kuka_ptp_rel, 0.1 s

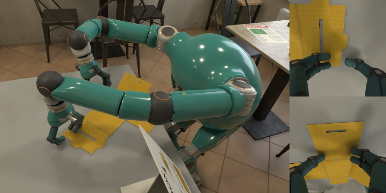R joints 115 66 -57 100 -66 95 34, 495 -116 14, -21 27 -94, -86 -51 5, 60, tips 0 -39 137, 12 38 138, -12 38 139. L joints 136 33 -82 42 -76 98 70, 665 50 10, -6 -3 -100, 86 50 -7, 30, tips 0 24 130, 12 -23 131, -12 -23 130. Torso joints 237. Base. Camera 699 589 639, -39 -65 -66, -89 46 8

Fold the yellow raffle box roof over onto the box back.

R: GRIP(66.4)
L: PTP_REL {A1 -0.02, A2 -0.06, A3 -0.01, A4 -0.08, A5 -0.01, A6 -0.03, A7 -0.03}
L: GRIP(29.9)
